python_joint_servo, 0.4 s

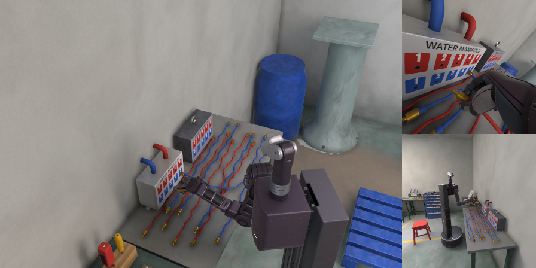R joints 0 10 33 108 -25 -81 65, 358 -480 102, 24 -14 -96, -9 -99 12, 12, tips 14 27 105, 20 54 105, 6 50 105, -9 36 47, -18 35 42. Torso joints 790. Base. Camera 368 852 1508, -6 -78 -62, -99 10 -3
arm.servo_j([0.005, 0.170, 0.573, 1.889, -0.432, -1.410, 1.133])
arm.gripper.move(0.012)
arm.move_thumb(0.014, 0.027, 0.105)
arm.move_index(0.020, 0.054, 0.105)
arm.move_middle(0.006, 0.050, 0.105)
arm.move_ring(-0.009, 0.036, 0.047)
arm.move_little(-0.018, 0.035, 0.042)
torso.move(0.790)
base.move(0.000, 0.000, 0.000)

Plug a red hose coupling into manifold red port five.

arm.servo_j([0.225, 0.166, 0.831, 1.681, -0.665, -1.362, 1.131])
arm.gripper.move(0.000)
arm.move_thumb(0.014, 0.048, 0.097)
arm.move_index(0.018, 0.041, 0.101)
arm.move_middle(0.004, 0.041, 0.101)
arm.move_ring(-0.009, 0.037, 0.046)
arm.move_little(-0.018, 0.034, 0.043)
